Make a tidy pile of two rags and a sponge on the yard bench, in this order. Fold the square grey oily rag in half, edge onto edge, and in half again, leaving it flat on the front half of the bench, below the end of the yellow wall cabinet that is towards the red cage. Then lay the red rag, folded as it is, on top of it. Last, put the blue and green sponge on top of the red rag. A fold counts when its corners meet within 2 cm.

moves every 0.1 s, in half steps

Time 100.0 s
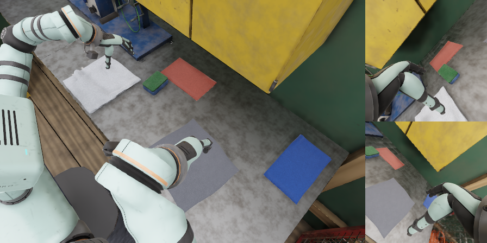C561 R501611288500600500573500568081t513490603i518589604m503590605e506609215 L446638390500600500427500432081t513510603i518411604m503410605e365624398

R498498499 L498498499m500501500
R500508500t500506501i500494501m500494500 L506504487t500494501i500506501m500506500
R507526500500502500500t500511501i500489501m500488500 L520514470500502500500t500489501i500511501m500512500
R516550501500504500500t500511501i500488501m500488500 L535526452500504500500t500488501i500512501m500512500
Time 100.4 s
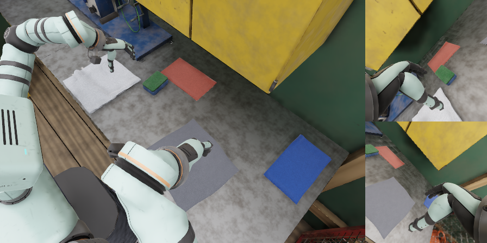C561 R502616288500600500574500567071t513497605i518580606m503581605e507611214 L449641386500600500426499433071t513503605i518420606m504419605e367625398

R521568502500504500500t500512500i500489500m500488500 L548536433500504500500t500488500i500511500m500512500
R524582504500504500500i500494500 L557544420501506498500t500492500i500506500m500507500
R528592505500506500500t500512500i500493500m500496500 L563548415501506498500t500488500i500507500
R530598506501506498500t500502500i500499500m500498500 L565552411500506500500t500498500i500501500m500502500e596518480
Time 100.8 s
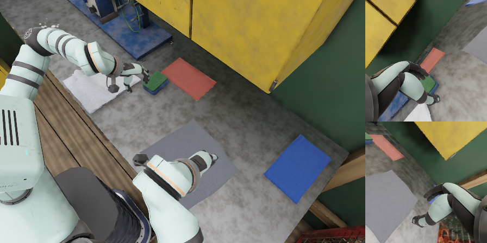C561 R508636290500600500577500564050t513509605i518571606m503573605e507618208 L463652368500600501424500435050t513490605i518429606m504427605e383625396

R528598505501506498500t500503500i500499500 L564552413498506499500t500496500i500502500m500502500e597528474
R527596506500506500500t501518497i500488499m500492499 L564550413499506497500t501481497i500513499m500509499e592526468
R526596508500506500500t500501500i500498500m500497500 L562550412499506497500t500499500i500502500m500503500e591526458
R525588505501506498500t500509499i500493499m500495499 L559548417498506499500t500493499i500506499m500505499e584530455
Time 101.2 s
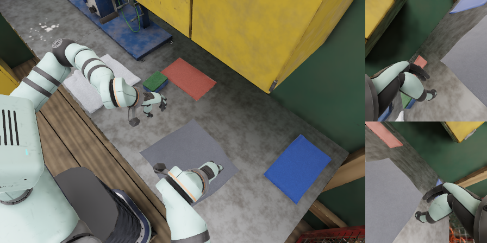C561 R515658291500600499579500561037t513517604i518565605m503568605e507624204 L478664349500600500421500439035t513482604i518435605m504433605e404630388

R523578506t500491501i500504500m500501500 L553544425500506500500t499510501i500495500m500498501e575532454
R517562504502504501500 L543536440501504498500m500498500
R512546503 L532526456499504497500
R505526503t500497500i500502500 L515514474t500503500m500499500
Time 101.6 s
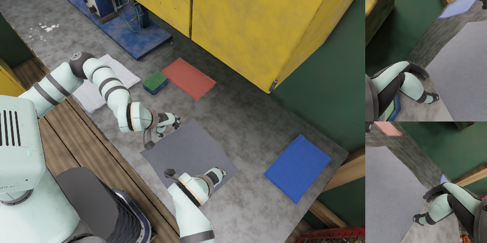C561 R519672292499600500581500559045t513511605i518568605m503568605e508628203 L487672336500600501419500442045t512489605i518432605m504431605e418634379

L502504489
hold
L497496501
hold
hold
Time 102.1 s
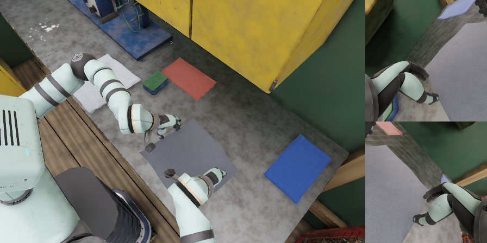C561 R519672292500600500581500559045t513510605i518569605m503568605e508628204 L487672336500600500419500442046t512490605i518432605m504431605e419635378

hold
R496494499 L494494501
R496492499
hold
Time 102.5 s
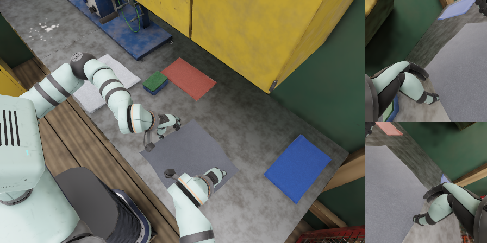C561 R519671292500600500581500559045t513510605i518569605m503568605e508628204 L487672336500600500419500442046t512490605i518432605m504431605e418635378

R497496501
hold
R497500501 L497500501
R497514501498502499500 L496514499
R498530499 L496530499
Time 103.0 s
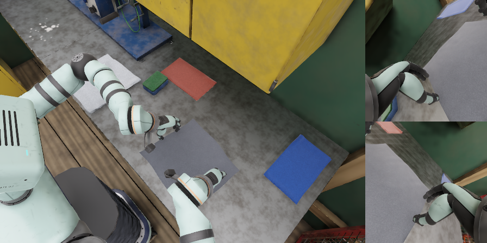C561 R519674292500600500581500558045t513510605i518569605m503568605e509629204 L487674336500600500419500442046t512490605i518432605m504431605e418636379

R498542499 L499540502
R497544501 L497542501
R497536501 L496536499
R497524498501500498500 L497524501
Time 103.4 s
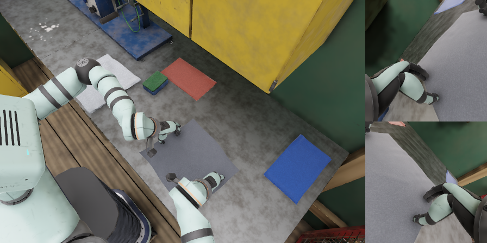C561 R519684292500600500581500558045t513510605i518569605m503568605e510632205 L487683336500600500419500442046t512490605i518432605m504431605e419642379

R497510498 L497510501
hold
hold
Rt499500500m500500501 Lt500499500i500501500
Rt500505500i500495500m500496500 Lt500495500i500505500m500505500
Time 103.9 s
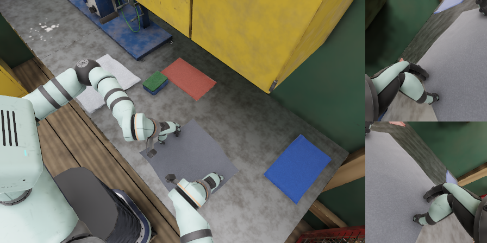C561 R519684292500600500581500558045t513511604i518569605m503568605e510632204 L487684336500600500419500442045t512489605i518432605m504431605e419643379

hold
Ri500495500m500495500 Li500505500
Ri500495500m500496500 Lt500495500i500505500m500505500
Rt500505500i500495500m500496500 Li500505500m500505500
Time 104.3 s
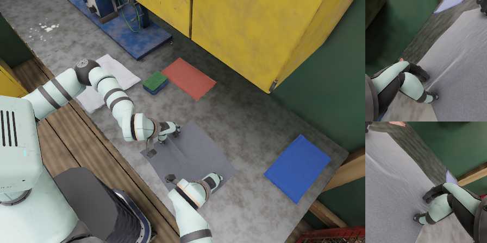C561 R519684292500600500581499558039t513513604i518564605m504564605e510632204 L487684336500600500419500442037t512487605i518437605m504436605e419643379

Rt499500500i500495500m500496500 Li500505500m500505500
Rt500499500i500495500m500496500 Lt500495500i500505500m500505500
Ri500495500m500496500 Li500505500m500504500
Ri500495500m500496500 Lt500494500i500505500m500504500
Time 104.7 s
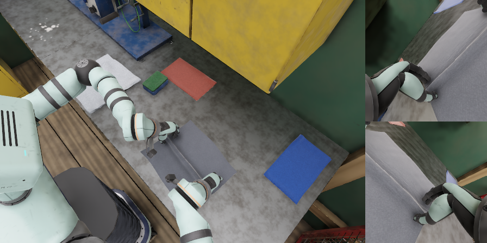C561 R519684292501600500581499558034t513512604i518560605m504559605e510632204 L487684336500600500419500442029t512485605i518443605m504442605e419643379

Ri500495500m500496500 Lt501494500i500506500m500504500
R497502501i500495500m500496500 Lt501493500i500506500m500504501
Ri500494500m500496500 Lt501493500i500506500m500504501
Ri500494500m500496500 Lt500493500i500506500m500505500
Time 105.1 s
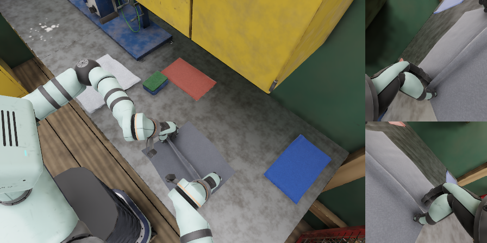C561 R519684292501600500581499558030t513512604i518555606m504554605e510632205 L487684336500600500419500442019t512480605i518450606m504447606e419643379

Ri500494500m500496500 L497500501t500493500i500506500m500506500
R497504498i500494500m500496500 Lt500492500i500507500m500505500
Ri500494499m500496500 L499502502t500492499i500507499m500505500
Ri500499499m500496500 Lt500492499i500507498m500505500
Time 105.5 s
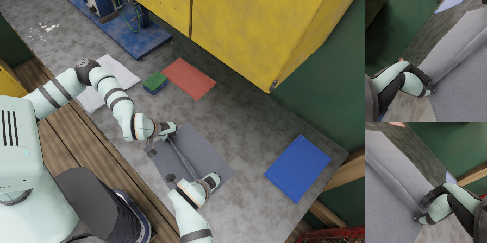C561 R519684292501600501581499558024t513512604i518549606m504550605e510632204 L487684336500600500419500442005t512473605i518457606m504454605e419643379

Rm500496500 Lt500492499m500505500
Rm500496500 Lm500505500
Rm500496500 L497502501t500498499m500505500
Ri500502500m500496500 Lt501489496i499506498m500503498
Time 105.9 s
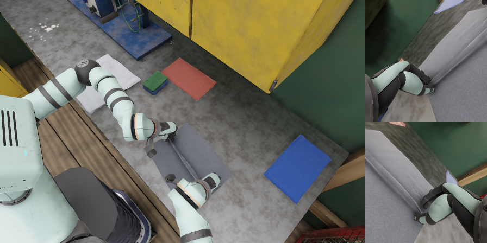C561 R519684292500600500581500558021t513513604i518549605m504545605e510632204 L487684336500600500419501442000t512471605i518458605m504459606e419643379

Rm500496500 Lt503476491i498514494m500506496
Ri500502501m500496500 Lt504466483i497521489m501509494
Ri500502501m500496501 Lt505465481i497522488m501510494
Rt500510499i500498499m500499499 Lt505465481i498523487
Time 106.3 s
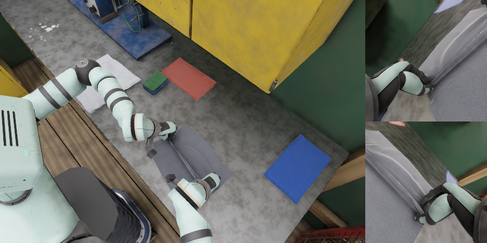C561 R519684292500600500581500558019t513513604i518550605m504540605e510632204 L487684336500600500419500442000t512468605i518459605m502461604e419643379

Rt501524495i499490496m500495497 Li497523487
Rt503535489i499483492m501492495
Rt503532488i499483492m501491495 L499502502m501510494
Ri500487494m501491496
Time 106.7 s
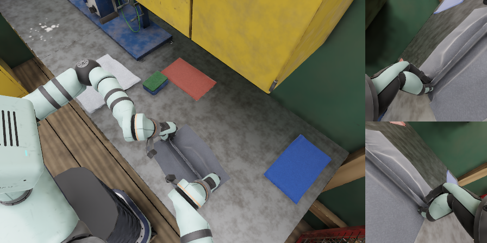C561 R519684292500600500581500558000t514530602i517542602m503536603e510632204 L487684336500600500419500442000t512468605i518459605m503460605e419643379

Rt502523490i500486494 Lm501510494
Rt502524489i499484493m501491496
Rt502525488i500483492m501491495
Rt502526487
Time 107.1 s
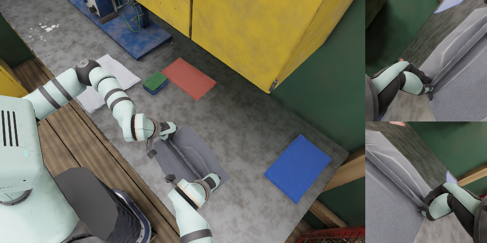C561 R519684292501600500581499558000t515529603i517541603m504535604e510632204 L487684336500600500419500442000t511467605i518459605m504460605e419643379

Rt502527487i499482491
R499496502 L496498502
R497480501t502528486 L497482501
R497464501i498481490 L497464501
R496456499 L498458499
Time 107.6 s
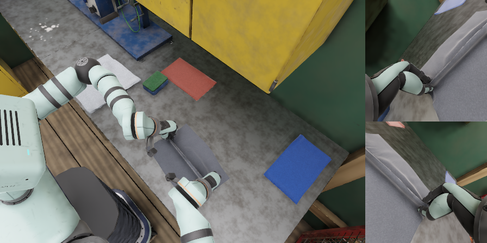C561 R519680293500600500581500558000t515530603i517541604m504535604e510631204 L487680336500600500419500442000t511467604i518459605m504460605e419640379

R494462501t502528486 L497464498
R496480502 L497478498
hold
Ri497480489
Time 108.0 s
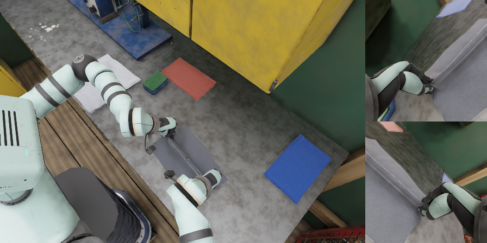C561 R519676293500600500581500558000t515530603i518541605m504535604e509630204 L487676336500600500419500442000t511467604i518459605m504460605e419637378

L497498501
R497496498
R495486497 L492486497500498500500
R489464495496498502500 L483466489498496503500
